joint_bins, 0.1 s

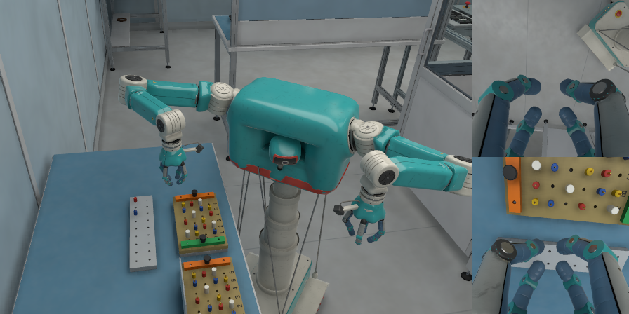R joints 84 73 -66 121 103 -92 68, 390 -258 178, 0 0 -100, 100 -2 0, 22, tips 0 -18 123, 18 0 123, 0 18 123, -17 0 124. L joints 78 81 -50 108 -75 105 -42, 418 353 243, 1 0 -100, 0 -100 0, 32, tips 0 22 123, 22 0 123, 0 -23 124, -23 0 123. Torso joints 405. Base. Camera 1322 416 1045, -74 -36 -56, -46 89 4

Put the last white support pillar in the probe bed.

132 143 128 135 136 128 121 44 128 128 128 128 128 128 128 128 128 128 128 128 128 128 128 128 128 128 128 65 128 128 128 128 128 128 128 128 128 128 128 128 128 128 128 128
